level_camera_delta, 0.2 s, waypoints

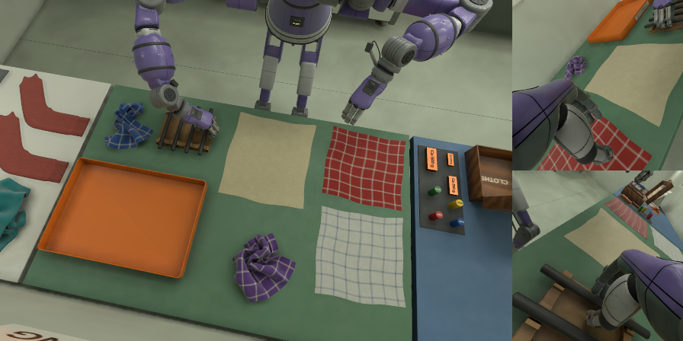R -171 943 551, 0 100 0, 99 0 -15, 27, tips 15 26 124, 21 67 126, 4 68 125, -12 68 122. L 335 808 547, 1 100 0, 65 0 76, 45, tips 15 -17 124, 21 -77 126, 4 -77 125, -12 -78 122. Base. Camera 971, 2 93 38, 100 -2 0

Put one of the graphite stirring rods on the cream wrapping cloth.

R500500500500500500493t500504500i500494500m500496500r500495500 L500500500500500500499t500500500i500501500m500501500r500500500
